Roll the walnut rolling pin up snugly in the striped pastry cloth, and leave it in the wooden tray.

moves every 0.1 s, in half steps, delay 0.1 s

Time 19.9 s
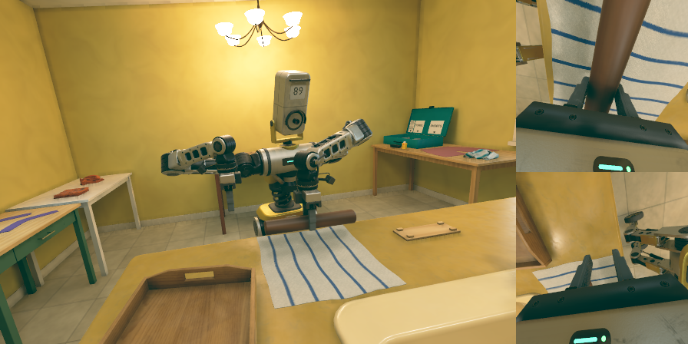C513 R467580457500600500488500599037e409543495 L532597444501600500512500401045e587529487

L500566500
L500556500e497524492
L500536500e497514495
L500520500e499508498
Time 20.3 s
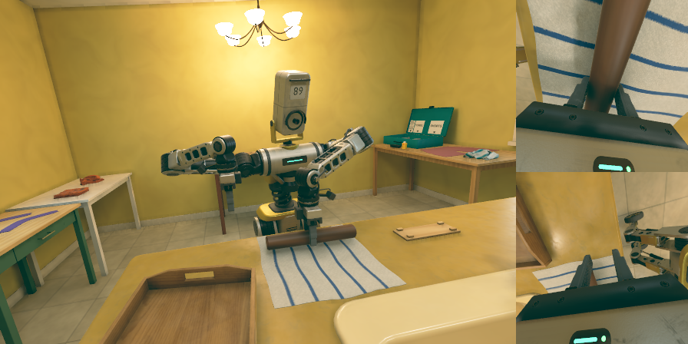C513 R467580456500600500488500599037e409543495 L532611444500600500512500401045e587535485

L500510500e500504500
L500506500498500501525e499502498
hold
hold
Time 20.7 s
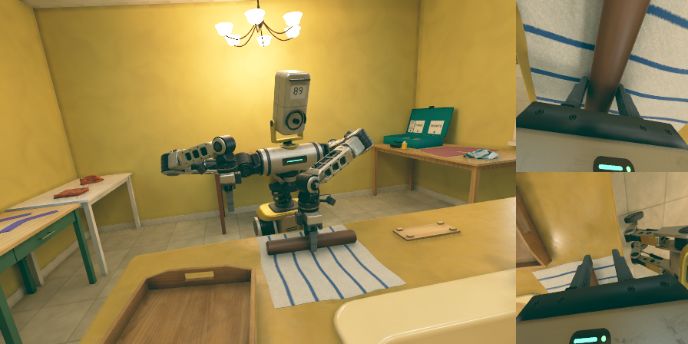C513 R467580457500600500488500599037e409543495 L532615444500600500512500401066e586537485

hold
hold
L500500500
hold
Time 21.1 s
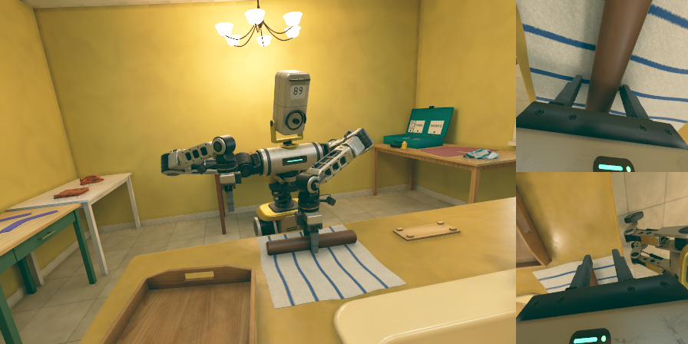C513 R467580457500600500488500599037e409543495 L532615444500600499512499401070e587537485

hold
L500490500
L500476500
L501454502
R506504501 L504438507500500500494
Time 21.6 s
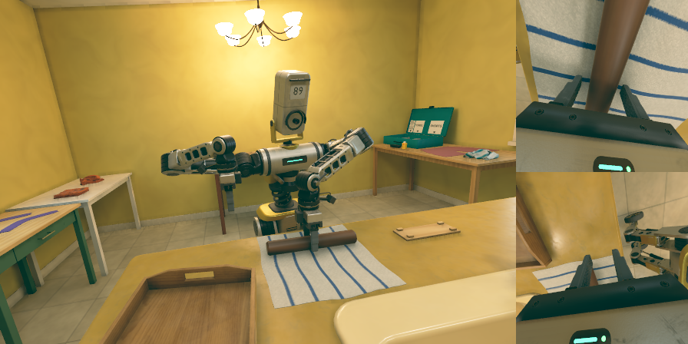C513 R467580457500600500488500599037e409543495 L532612444500600499512499401070e587535485

R524516508 L520446523
R546530515 L536468543503500501492e545460521
R568542523 L552486561
R582552527 L562496576502500499491
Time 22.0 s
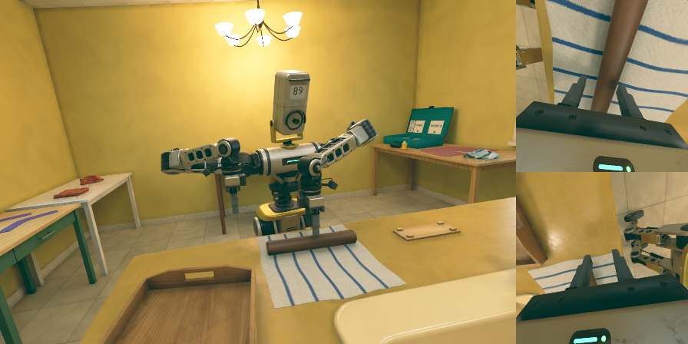C513 R472584458500600500488500599037e410541493 L536602449500600500512500401056e593528488

R589556530e549470439 L568500585
R587556531 L568502582500500500494
R578554528 L560506573
R564548520 L548510559
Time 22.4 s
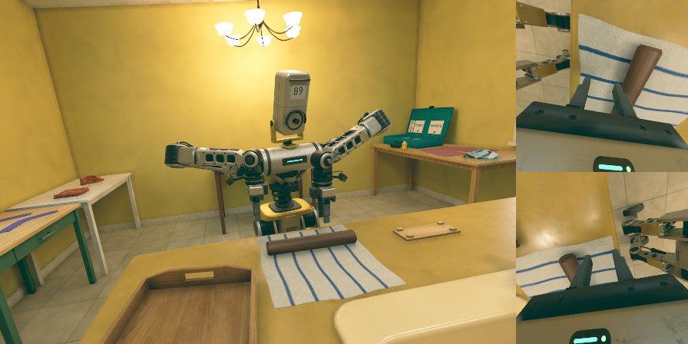C513 R491596464499600500488500599037e421533480 L550601466500600500512500401041e610521497

R538546511 L529524536e524498515
R515542505 L512534514e503506498
R503534501 L502530503
R500522500 L500522500
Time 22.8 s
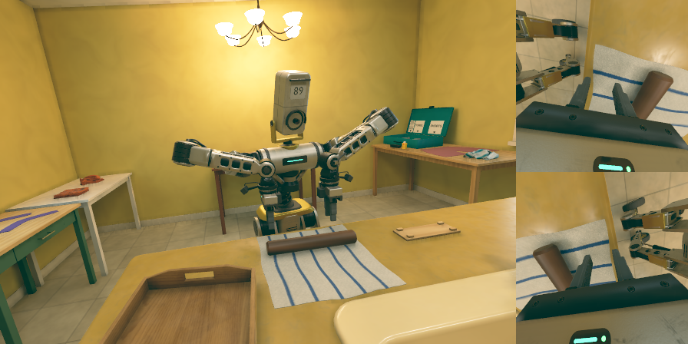C513 R500606468499600500488500599037e431532471 L557606475500600500512500401041e617520501

R500510500
hold
hold
hold
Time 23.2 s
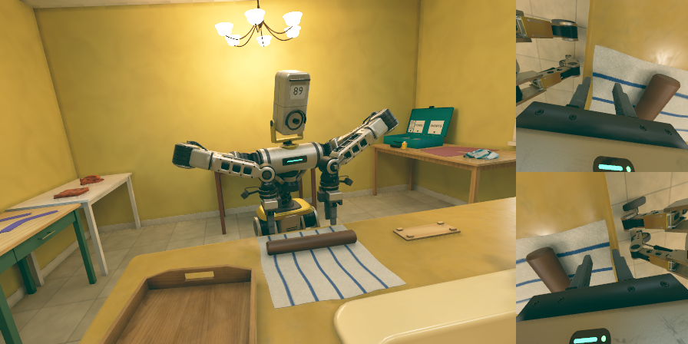C513 R500609468500600500488500599037e431533471 L557609475500600500512500401041e616522500

R500506500 L500508500
R502516499 L500516500
R502530499 L500532500
R501542497 L500542500
R499538498e500530488 L500538500
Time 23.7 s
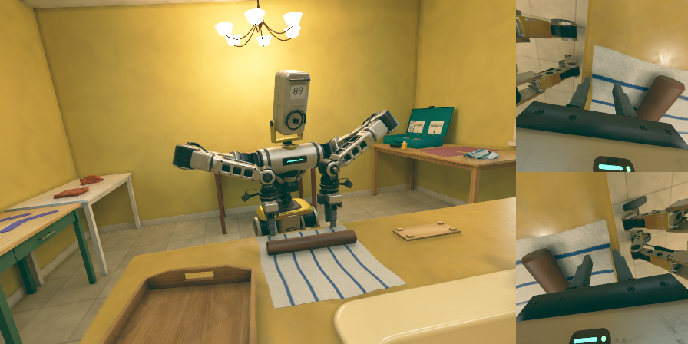C513 R500612467500600500488500599037e432534469 L557612475500600500512500401041e616524499

R500526500 L499526498
R500516500 L500518500
R500516500502500499500
hold
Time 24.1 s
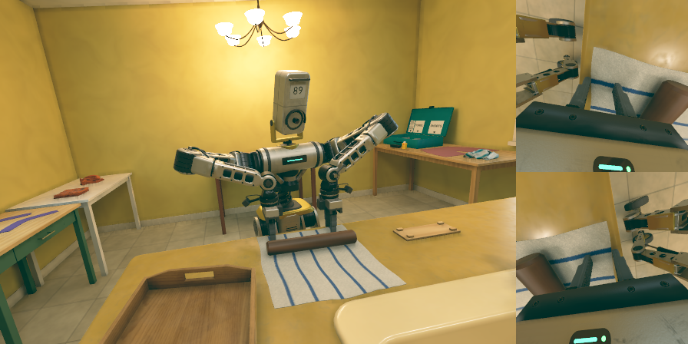C513 R500617467500600499488501599037e432538468 L557616475500600500512500401041e615526497

hold
R500514500 L500514500
R500508500 L500510500
R499506498 L501506497
